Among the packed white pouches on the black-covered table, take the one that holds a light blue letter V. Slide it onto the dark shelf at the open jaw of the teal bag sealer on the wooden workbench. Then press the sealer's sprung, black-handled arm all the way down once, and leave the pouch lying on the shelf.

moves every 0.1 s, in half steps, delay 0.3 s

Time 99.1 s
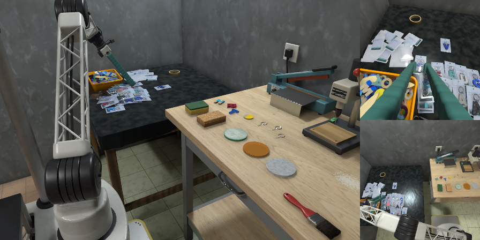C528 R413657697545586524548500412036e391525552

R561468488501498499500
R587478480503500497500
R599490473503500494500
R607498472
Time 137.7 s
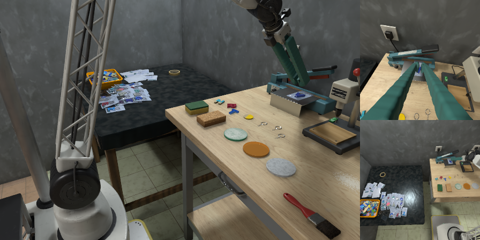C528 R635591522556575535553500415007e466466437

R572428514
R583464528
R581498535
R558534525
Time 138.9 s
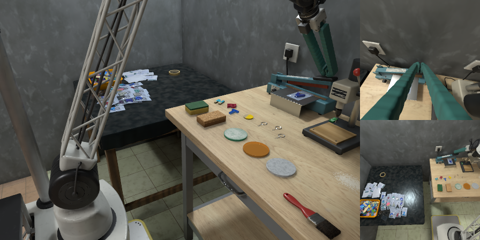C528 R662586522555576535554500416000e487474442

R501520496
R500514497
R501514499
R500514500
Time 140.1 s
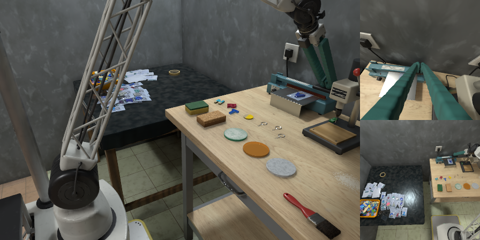C528 R663596521555576534553500415000e491476443

R491436514
R490428518
R487428521501500501509
R483426522
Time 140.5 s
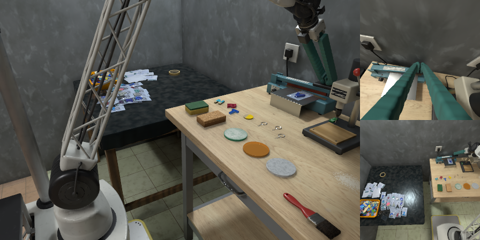C528 R663591522555576534553499415000e489475443

R474426517501500499540
R453430495501498499540
R434434472501500499540
R416442462500500500540
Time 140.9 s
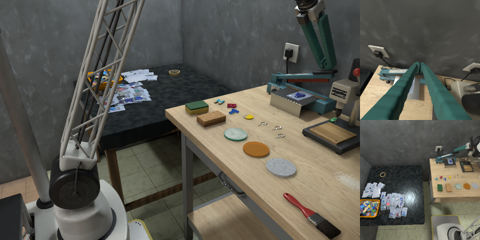C528 R659576526554577534553500415000e485474443

R407454462499500501540
R410464464499500501540
R421470470500498503540
R442480481500498503540
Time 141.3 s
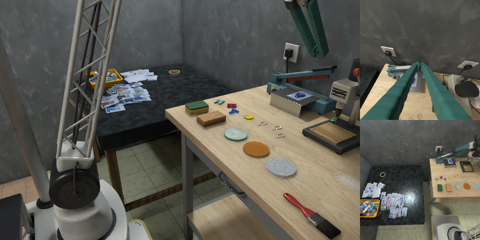C528 R645563521555576534553500415003e471468437

R465490487499500504540
R483496494499500504540
R496498499499500501540
R500498500499500501540
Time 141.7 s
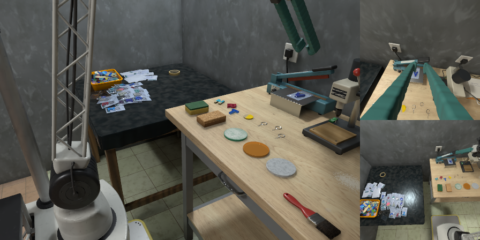C528 R630557515556575535554500416037e454463431

R500500500499500501540
R503502500499500501540
R500500500500500500540
R500500500500500500540
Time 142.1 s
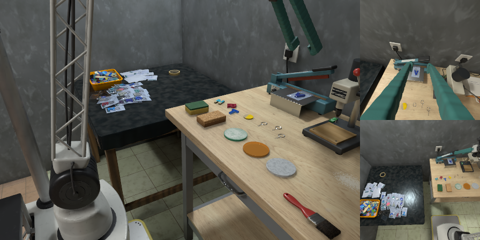C528 R629557515555576534553500415073e452463430

R499500499500500500534
hold
R500500500
hold
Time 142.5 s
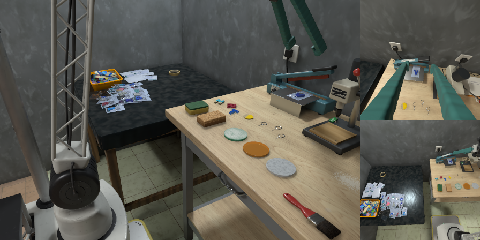C528 R629557515555577534553500415109e453463430

hold
hold
hold
hold
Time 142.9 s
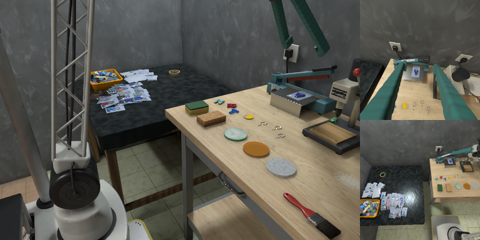C528 R629557515555577534553500415130e453463430

hold
hold
hold
hold
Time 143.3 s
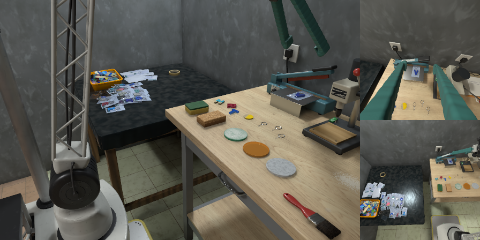C528 R629557515555577534553500415130e453463430

hold
hold
hold
hold
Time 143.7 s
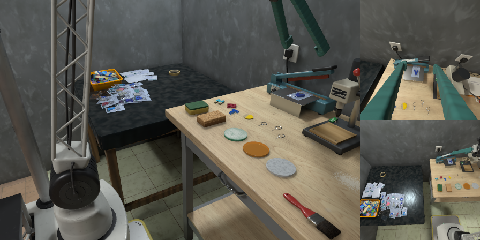C528 R629557515555577534553500415130e453463430

done
